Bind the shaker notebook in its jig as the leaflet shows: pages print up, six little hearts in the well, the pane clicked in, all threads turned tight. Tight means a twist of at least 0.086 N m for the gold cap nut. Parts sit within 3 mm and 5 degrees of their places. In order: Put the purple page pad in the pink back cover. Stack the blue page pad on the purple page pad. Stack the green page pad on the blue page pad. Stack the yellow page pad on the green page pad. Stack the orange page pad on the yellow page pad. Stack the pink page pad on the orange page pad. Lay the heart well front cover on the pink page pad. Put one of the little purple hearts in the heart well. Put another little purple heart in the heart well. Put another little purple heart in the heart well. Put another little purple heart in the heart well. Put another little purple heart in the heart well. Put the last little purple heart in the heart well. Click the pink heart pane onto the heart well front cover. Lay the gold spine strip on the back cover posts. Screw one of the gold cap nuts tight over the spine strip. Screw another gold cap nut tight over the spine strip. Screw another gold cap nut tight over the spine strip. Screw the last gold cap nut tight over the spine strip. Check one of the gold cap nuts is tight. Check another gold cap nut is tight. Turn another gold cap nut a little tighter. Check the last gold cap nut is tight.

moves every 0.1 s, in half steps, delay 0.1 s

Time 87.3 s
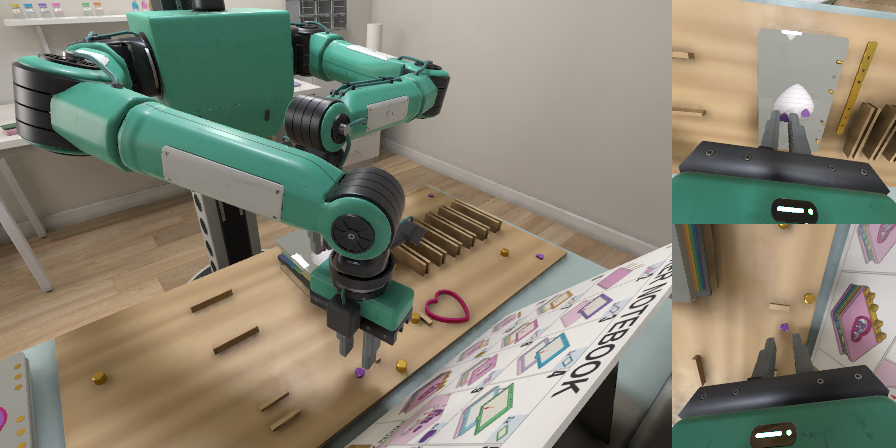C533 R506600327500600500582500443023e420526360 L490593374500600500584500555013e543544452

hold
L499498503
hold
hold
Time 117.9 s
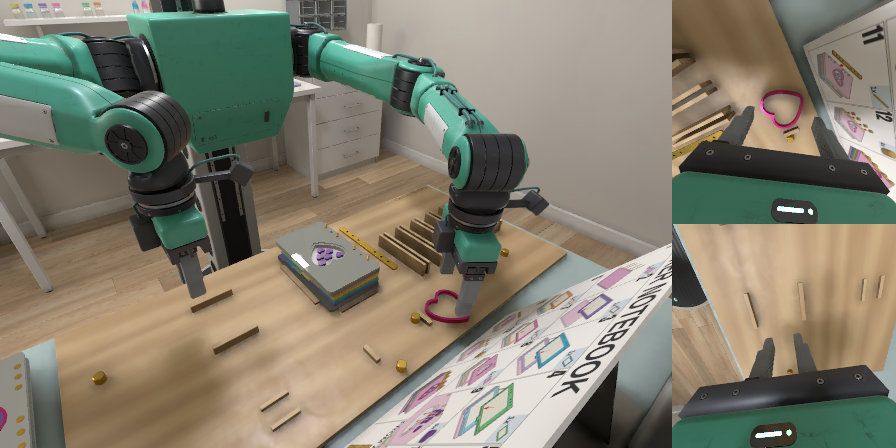C533 R449585344500600500560500420027e358511355 L543598354500600500499500400080e540541449

hold
hold
R512498508500506500540
R529500515500516500540
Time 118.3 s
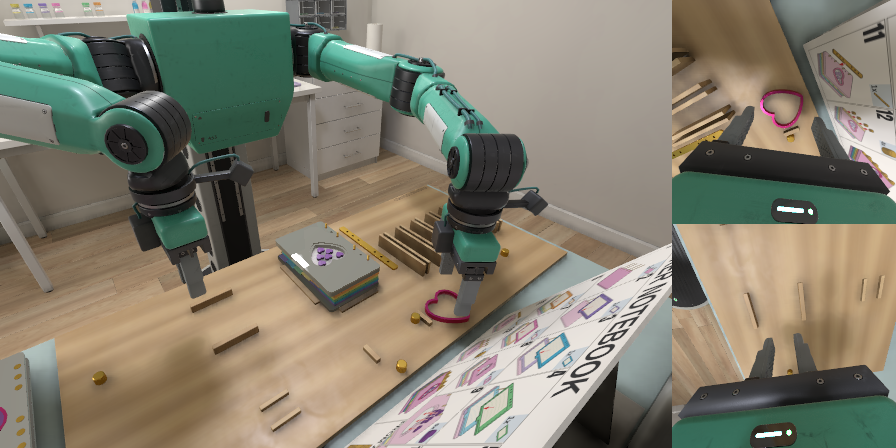C533 R450585344500600500560500420027e358511355 L543598354500600500499500400080e540541449

R553506528500528500540e562490491
R574508541500540500540e582488491
R590510547500548500537e596494493
R594512547500552500500e603496499
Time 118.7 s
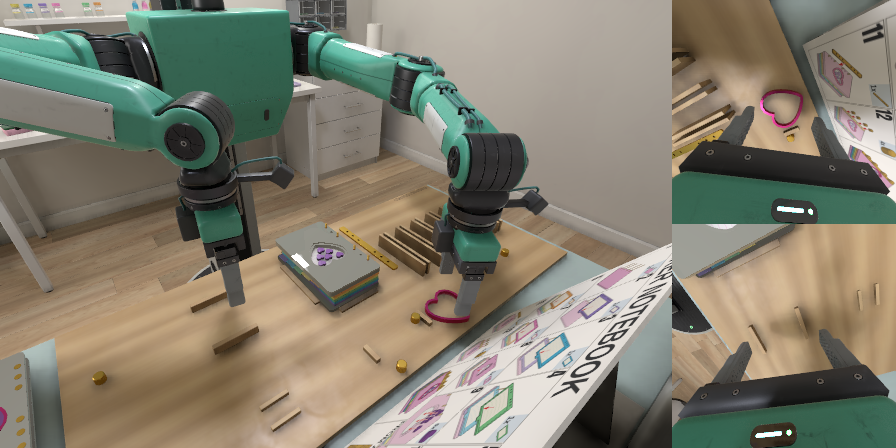C533 R463587351500600500538500408106e369509354 L543598354500600500499500400080e540541449

R590512547500550500500e601498504
R585512545500544500500e594502507
R572516537499532498500e581508509
R556516531499520498500e563510508
